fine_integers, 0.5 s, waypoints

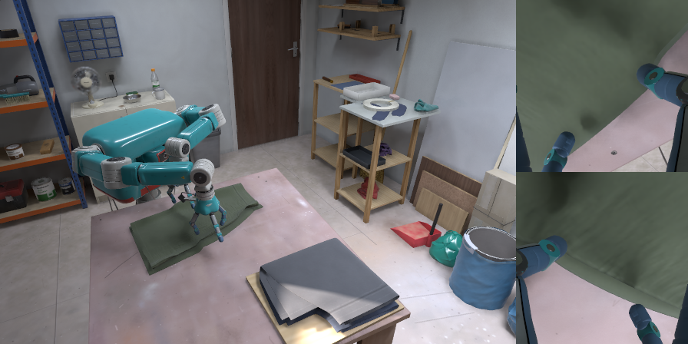R 622 -202 925, 0 0 -100, 41 91 0, 75, tips 0 -44 123, 95 0 110, 0 44 123, -95 0 110. L 418 -115 927, -1 0 -100, -42 -91 0, 75, tips 0 44 123, 94 0 110, 0 -44 124, -93 0 111. Base. Camera 1326 -870 1659, -52 71 -48, 82 57 -4
62223,-20151,92477,6626,30697,55,7490,0,-4428,12308,9482,0,10986,0,4402,12312,-9504,0,10967,41750,-11477,92732,30646,-6796,-72,7483,0,4427,12310,9423,0,11034,0,-4396,12351,-9323,0,11118,0,0,0

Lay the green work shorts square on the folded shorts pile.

61465,-19945,90280,6625,30706,72,7597,0,-4447,12310,9652,0,10823,0,4520,12302,-9653,0,10823,41321,-11305,90618,30639,-6794,-70,7535,0,4449,12311,9727,0,10734,0,-4430,12353,-9624,0,10758,-21,5,-9
